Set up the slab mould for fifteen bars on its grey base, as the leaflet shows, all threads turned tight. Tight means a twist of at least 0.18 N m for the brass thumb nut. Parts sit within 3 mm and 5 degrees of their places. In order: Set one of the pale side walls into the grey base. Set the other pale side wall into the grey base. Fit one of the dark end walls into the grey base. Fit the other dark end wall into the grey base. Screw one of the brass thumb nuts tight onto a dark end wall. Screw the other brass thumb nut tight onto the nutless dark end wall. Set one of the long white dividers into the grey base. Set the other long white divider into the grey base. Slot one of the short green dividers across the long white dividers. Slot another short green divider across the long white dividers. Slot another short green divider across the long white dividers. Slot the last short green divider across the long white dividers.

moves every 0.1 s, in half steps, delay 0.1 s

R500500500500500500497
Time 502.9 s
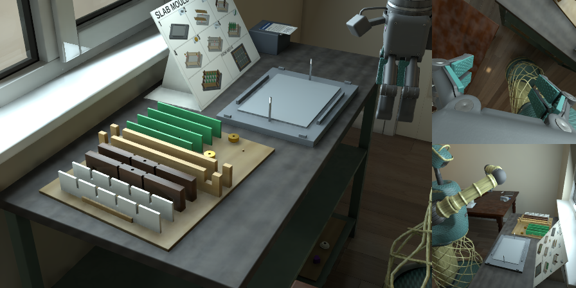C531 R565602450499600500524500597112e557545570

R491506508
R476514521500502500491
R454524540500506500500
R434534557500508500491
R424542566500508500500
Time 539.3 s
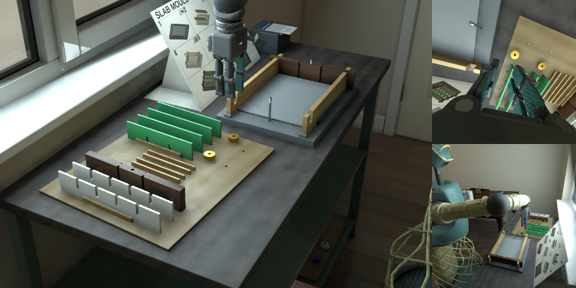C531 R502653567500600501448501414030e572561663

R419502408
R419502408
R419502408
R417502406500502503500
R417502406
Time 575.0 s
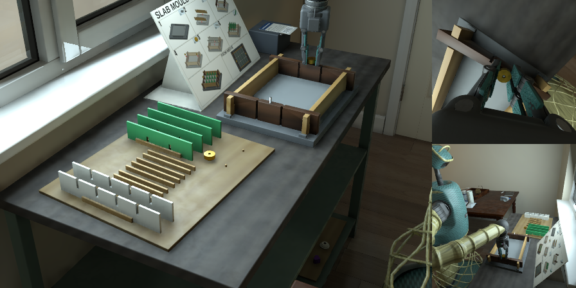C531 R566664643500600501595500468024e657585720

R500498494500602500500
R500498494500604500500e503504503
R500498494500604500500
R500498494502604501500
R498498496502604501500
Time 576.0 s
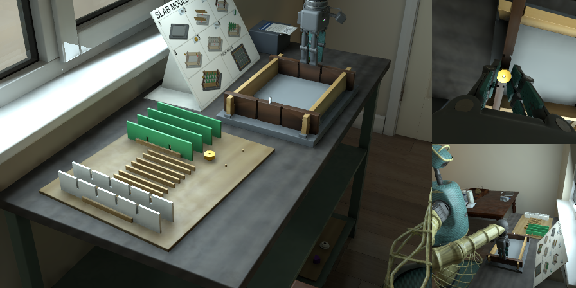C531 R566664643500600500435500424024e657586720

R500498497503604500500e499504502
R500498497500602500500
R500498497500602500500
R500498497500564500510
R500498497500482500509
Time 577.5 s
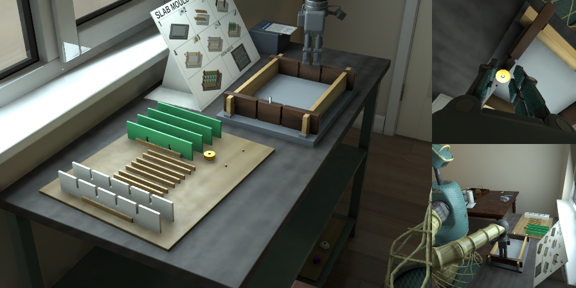C531 R566664643501600500479500402034e656586720

R500498497499398502500e504504501
R501500498500398500500
R500500500500398500500
R498498499500398500500
R501498498500398500500
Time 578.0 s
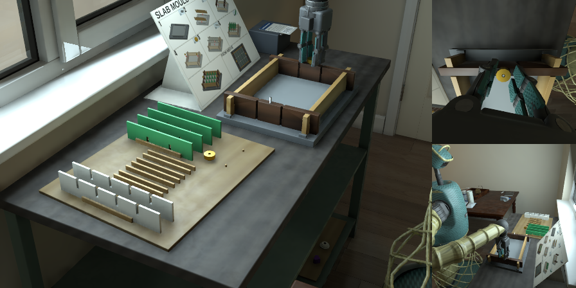C531 R566664643500600500576500435034e657585720

R501500498498398499500e502504501
R498500499498398499500
R498500499500398500500
R500498500500398500500
R501498498500398500500
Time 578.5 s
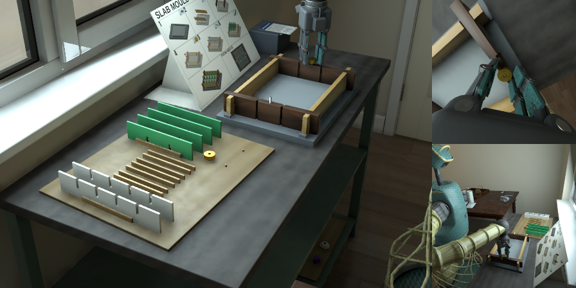C531 R566664643501600500596499527034e656585720

R500500500499398502500e504504501
R500500500500398500500
R500500500500398500500
R498498499500398500496
R500498497500398500500e497504500
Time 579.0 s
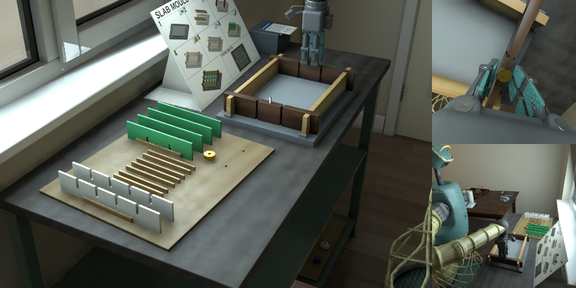C531 R566664643501600501541499591034e656585720

R501500498500400500500
R500502500500434500500
R498500499500474500500
hold
R501498498
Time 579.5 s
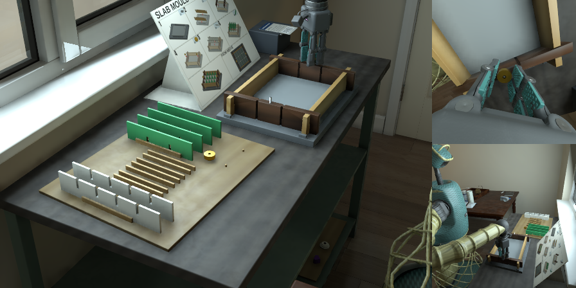C531 R566664643500600501464499593030e656585720

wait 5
R500498500
hold
hold
R500500500500544500489
R500500500500588500500
R501500498500600500500e504504501
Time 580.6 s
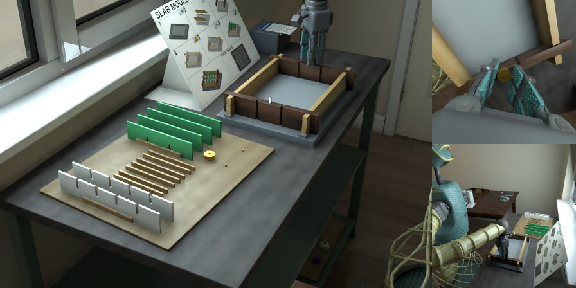C531 R566663643500600501477499597029e656585720

R500500497500600500500
R500500497500602500500
R500500497502602501500
R500500497502602501490e502504501
R500500497500602500500
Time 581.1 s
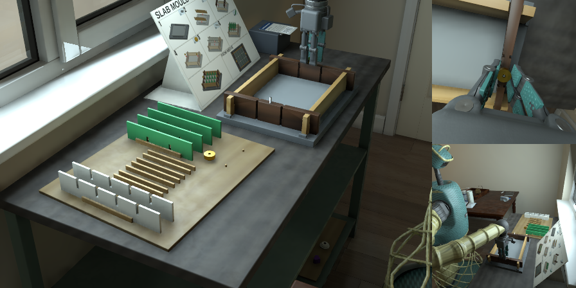C531 R566664643500600501567499575025e656585720

R500500497500602500500
R500500497500602500500
R500500497500602500500e502506501
R500500497500604500500
R500500497500604500500
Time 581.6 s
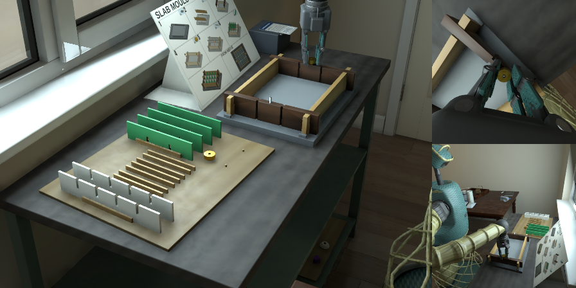C531 R566664643500600501599500487024e657585720

R500500497500602500500
R500500497503602500500e499504502
R500500497503602500500
R500500497502602501500
R500500497502602501500
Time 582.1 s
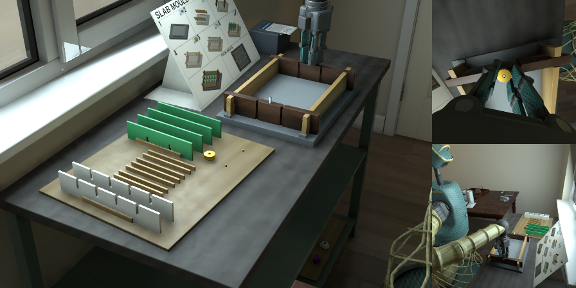C531 R566664643501600501544501410024e656586720

R500500497502602501500
R500500497502602501500e502506501
R500500497502602501500
R500500497501602498500
R500500497501602498500
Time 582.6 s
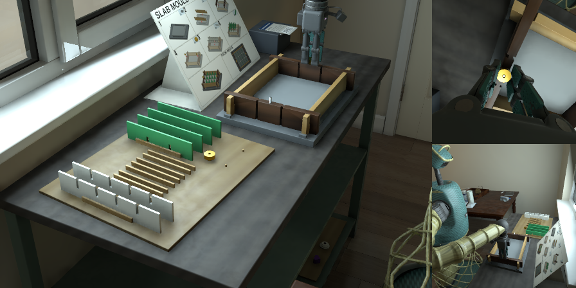C531 R566664643500600501459501409024e657586720

R500500497503602500500e500504503
R500500497503602500500
R500500497500602500500
R500500497500602500500
R500498497500562500510
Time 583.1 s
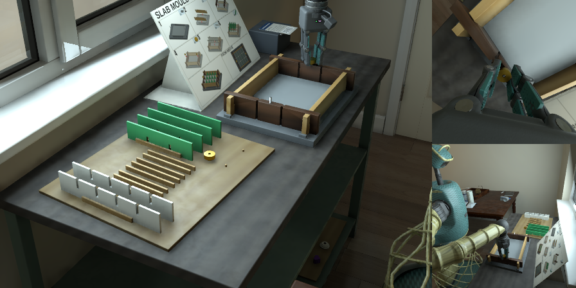C531 R566664643500600501402501482024e656586720

R500498497500482500509
R500498497500422500500e502504501
R501500498500400500500
R500500500500396500500
R500500500500398500500
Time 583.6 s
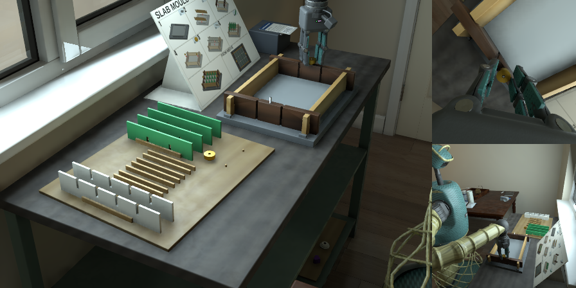C531 R566664643500600501404501471034e656586720

R498500499498398499500
R501498498498398499500e498504499
R501498498500398500500
R500500500500398500500
R498500499500398500500
